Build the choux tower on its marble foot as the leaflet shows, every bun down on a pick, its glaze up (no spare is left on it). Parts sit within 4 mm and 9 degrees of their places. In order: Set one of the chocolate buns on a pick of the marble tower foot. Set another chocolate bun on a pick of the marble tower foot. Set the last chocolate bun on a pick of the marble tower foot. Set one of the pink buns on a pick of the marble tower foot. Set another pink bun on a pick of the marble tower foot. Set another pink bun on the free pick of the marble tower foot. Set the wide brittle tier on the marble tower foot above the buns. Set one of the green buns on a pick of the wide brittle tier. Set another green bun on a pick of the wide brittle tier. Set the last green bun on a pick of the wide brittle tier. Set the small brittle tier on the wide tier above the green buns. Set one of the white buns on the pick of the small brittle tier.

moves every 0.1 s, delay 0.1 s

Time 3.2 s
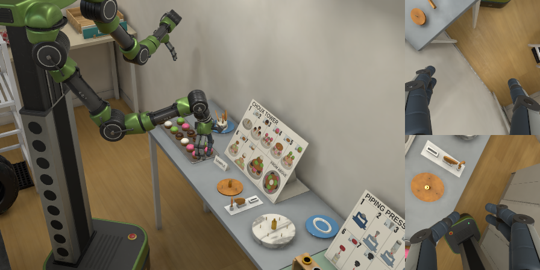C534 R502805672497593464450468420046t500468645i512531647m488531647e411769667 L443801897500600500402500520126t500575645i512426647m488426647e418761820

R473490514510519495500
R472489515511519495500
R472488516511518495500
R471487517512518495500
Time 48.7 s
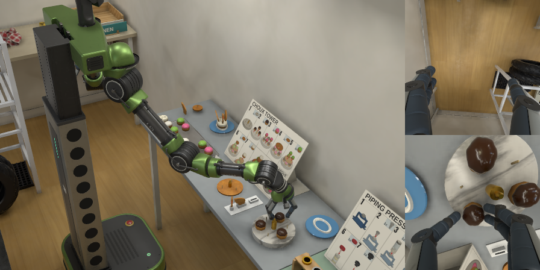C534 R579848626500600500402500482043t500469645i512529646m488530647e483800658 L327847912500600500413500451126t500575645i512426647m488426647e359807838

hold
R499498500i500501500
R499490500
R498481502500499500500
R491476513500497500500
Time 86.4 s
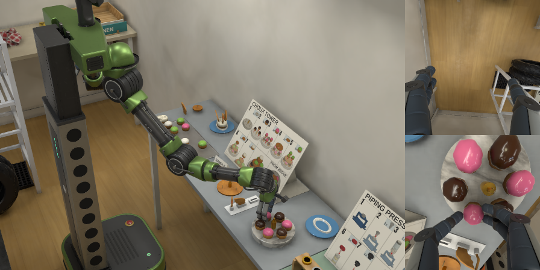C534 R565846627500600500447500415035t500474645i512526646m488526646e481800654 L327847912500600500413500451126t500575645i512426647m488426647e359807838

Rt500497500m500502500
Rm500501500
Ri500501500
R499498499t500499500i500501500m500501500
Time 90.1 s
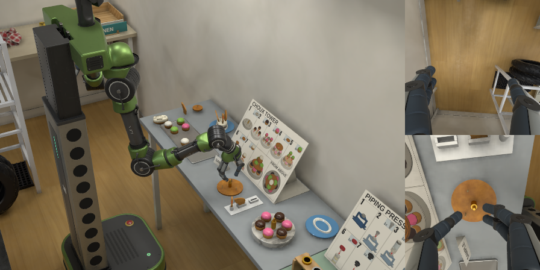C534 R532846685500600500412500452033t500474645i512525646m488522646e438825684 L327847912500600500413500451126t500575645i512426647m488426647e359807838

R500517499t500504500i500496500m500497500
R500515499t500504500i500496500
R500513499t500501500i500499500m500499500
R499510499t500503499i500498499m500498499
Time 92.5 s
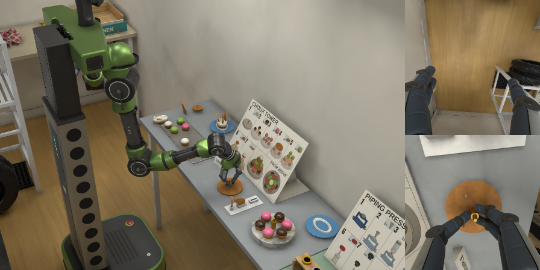C534 R532852686500600500412500452005t500490645i512512647m488510647e436825685 L327847912500600500413500451126t500575645i512426647m488426647e359807838

R503450501500497500500
R505444496500497500500t500506497i500493497
R512447483500496500500t500507497m500495498
R518456469500496501500i500492497m500494498
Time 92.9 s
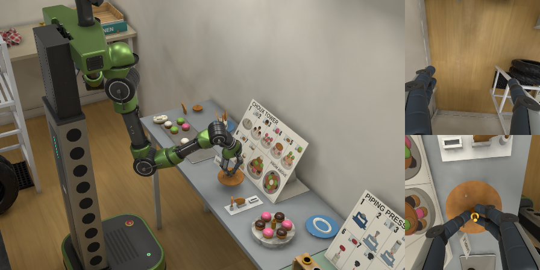C534 R533835686501600500413500450004t500490645i512512647m488510646e446823683 L327847912500600500413500451126t500575645i512426647m488426647e359807838

R524471456500496501500
R527483449500496500500
R528492445500496500500t500507497
R529496444500496500500
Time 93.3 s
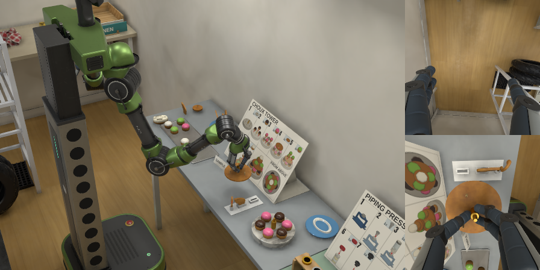C534 R542825671500600500416500446004t500490645i512511647m488510646e461818676 L327847912500600500413500451126t500575645i512426647m488426647e359807838

R529498444500496500500
R529500444500496500500
R528500444500496499500
R528501444500496499500
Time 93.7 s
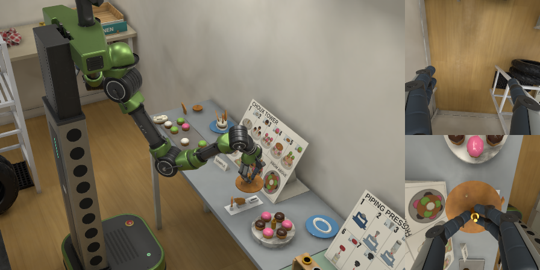C534 R553824651499600500419500441004t500490645i512511647m488510646e471811666 L327847912500600500413500451126t500575645i512426647m488426647e359807838

R528500444500496499500
R528501444500496499500
R528501445500496499500
R527502446499497499500
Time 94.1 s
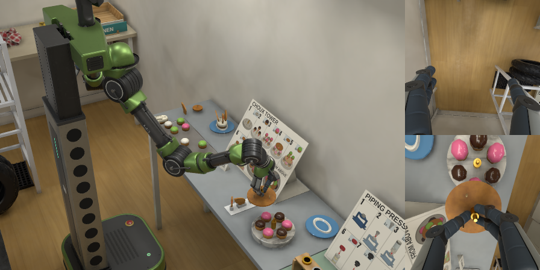C534 R563825631500600501422500437004t500490645i512511647m488510646e481801655 L327847912500600500413500451126t500575645i512426647m488426647e359807838

R522502454499497500500
R517502465
R509501480
hold
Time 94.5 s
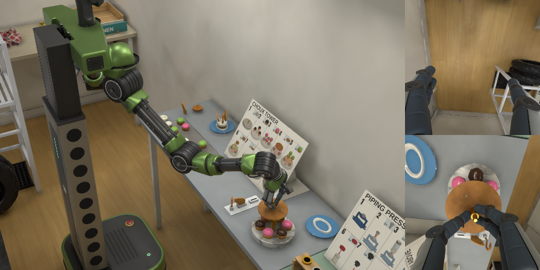C534 R572826616499600501424500435004t500490645i512511647m488510646e487790647 L327847912500600500413500451126t500575645i512426647m488426647e359807838

hold
hold
hold
hold
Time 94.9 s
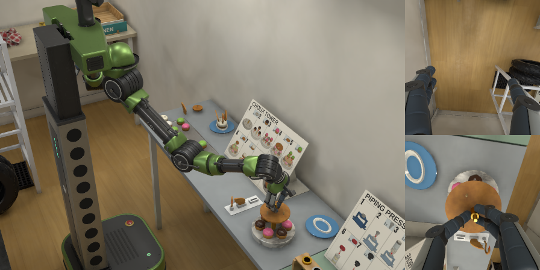C534 R572826615500600500424500435004t500490645i512511647m488510646e487790647 L327847912500600500413500451126t500575645i512426647m488426647e359807838

hold
hold
hold
R499498500
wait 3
R500510501499499500500
R500521502498498501500
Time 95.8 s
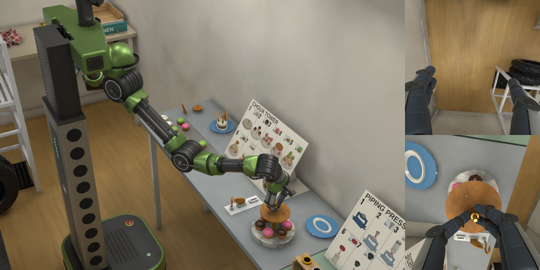C534 R572827615500600500424500435004t500490645i512511647m488510646e487790647 L327847912500600500413500451126t500575645i512426647m488426647e359807837

R499526502497498501500
R499522501496499501500
R499517500
R499513500
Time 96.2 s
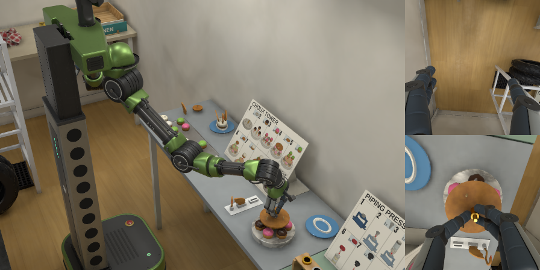C534 R572835616498600496426496433004t500490645i512511647m488510646e487792649 L327847912500600500413500451126t500575645i512426647m488426647e359807838

R499509500
R499507500
hold
hold
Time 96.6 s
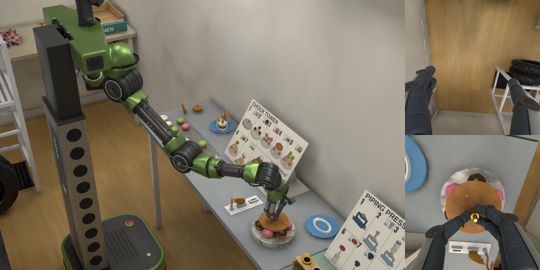C534 R572838616498600496426496433004t500490645i512511647m488510646e486793649 L327847912500600500413500451126t500575645i512426647m488426647e359807837

hold
R500500499t500505499i500494498m500496499
Rt500502499i500498499m500499499
Rt500499500i500501500m500501500
Rt500498500i500502500m500502500
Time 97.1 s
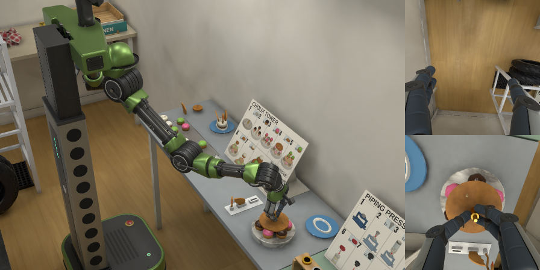C534 R572838616498600496426496433006t500489645i512513647m488511646e486793649 L327847912500600500413500451126t500575645i512426647m488426647e359807838

R499500500t500496500i500503500m500503500
Rt500495500i500504500m500504500
Rt500489500i500512500m500513500
Rt500490500i500512499m500514500
Ri500507499m500509500
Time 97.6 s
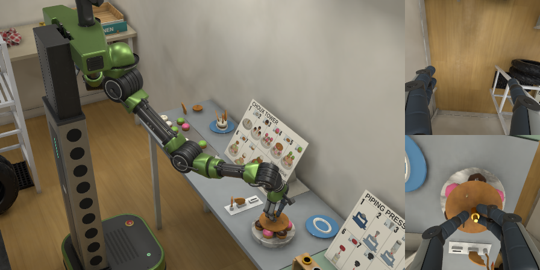C534 R572838616498600496426496433020t500481645i512519647m488518646e486793649 L327847912500600500413500451126t500575645i512426647m488426647e359807838

Ri500502500m500503500
R499498499501500500500i500499500m500499500
R499490499503500499500
R497481500504500498500
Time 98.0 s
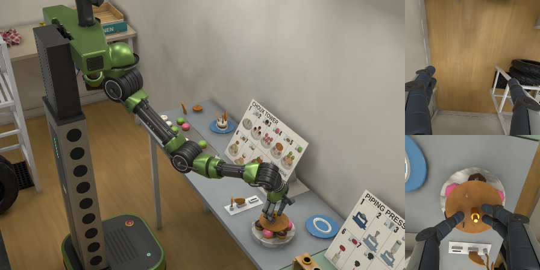C534 R572838616498600496426496433030t500476645i512524647m488524646e486793649 L327847912500600500413500451126t500575645i512426647m488426647e359807837

R487476508504499498500
R474478518502498499500
R467484533501496500500
R466489546500495500500
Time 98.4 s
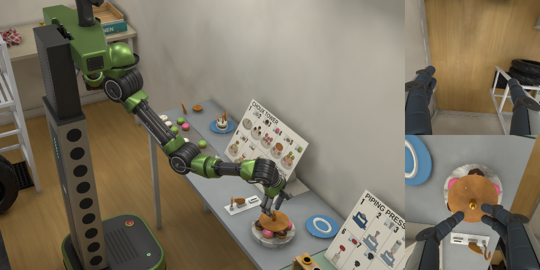C534 R567831619500600500427500432030t500476645i512524646m488523646e481799651 L327847912500600500413500451126t500575645i512426647m488426647e359807837

R468495555500494500500
R470500559501494501500
R472504559501494501500
R473505559501493501500
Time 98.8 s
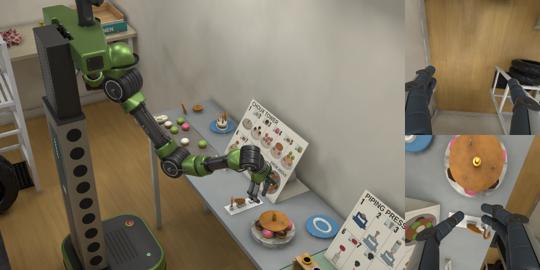C534 R556829639501600500432500427030t500476645i512524646m488523646e472810662 L327847912500600500413500451126t500575645i512426647m488426647e359807837

R473506559501493500500
R473506559501494500500
R473506559500494501500
R473505559500494501500
